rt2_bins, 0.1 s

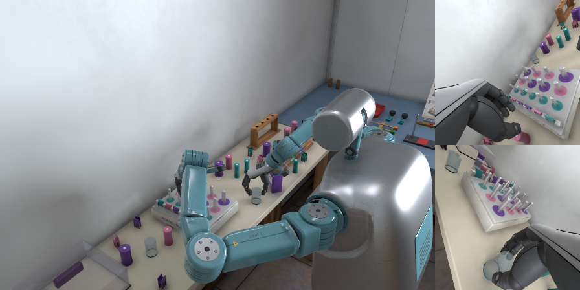R 473 -63 848, 0 0 -100, 89 46 0, 33, tips 15 21 125, 24 69 126, 7 70 125. L 536 257 997, 0 0 -100, -92 39 0, 22, tips 16 -28 125, 24 -65 126, 6 -65 125. Base. Camera -177 997 1784, 53 -68 -50, -79 -61 -2

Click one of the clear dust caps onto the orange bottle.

0 128 128 128 128 128 128 208 128 133 127 127 126 127 128 126 127 128 128 128 128 128 128 197 128 128 128 128 128 128 128 128 128 128 128 128
